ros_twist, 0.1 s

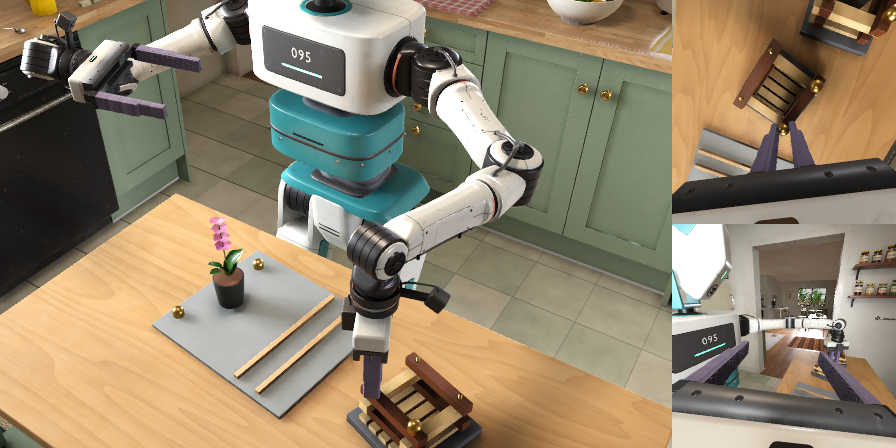R 412 -54 383, -37 93 -7, 93 35 -13, 128. L 535 444 97, 0 0 -100, 87 49 0, 20. Base. Camera 1130 837 952, -62 -48 -61, -61 80 -1

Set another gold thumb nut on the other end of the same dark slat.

right_twist: {linear: {x: 0.000, y: 0.000, z: 0.000}, angular: {x: 0.00, y: 0.00, z: 0.00}}
right_gripper: {position: 0.128}
left_twist: {linear: {x: 0.000, y: -0.001, z: 0.000}, angular: {x: 0.05, y: 0.03, z: -2.20}}
left_gripper: {position: 0.000}
cmd_vel: {linear: {x: 0.000, y: 0.000}, angular: {z: 0.00}}
